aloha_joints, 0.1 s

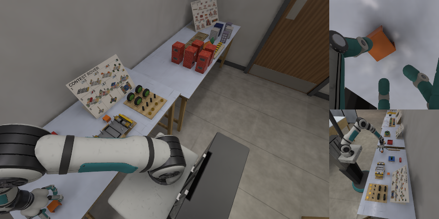R joints -45 49 94 0 37 138, 461 406 914, 0 -1 -100, -4 -100 1, 60, tips 0 -38 147, 111 -36 131, 22 31 147, -22 30 146, -111 -36 131. Torso joints 799. Base. Camera -17 129 1735, 32 -49 -81, -83 -55 0
[-0.793, 0.860, 1.634, -0.008, 0.647, 2.407, 0.38, 0.000, -0.038, 0.147, 0.111, -0.036, 0.131, 0.022, 0.031, 0.147, -0.022, 0.030, 0.146, -0.111, -0.036, 0.131, 0.799, 0.000, 0.000, 0.000]

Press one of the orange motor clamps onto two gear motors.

[-0.806, 0.892, 1.602, -0.004, 0.640, 2.416, 0.38, 0.000, -0.039, 0.147, 0.113, -0.037, 0.129, 0.022, 0.031, 0.147, -0.022, 0.030, 0.146, -0.113, -0.037, 0.129, 0.799, 0.000, 0.000, 0.000]
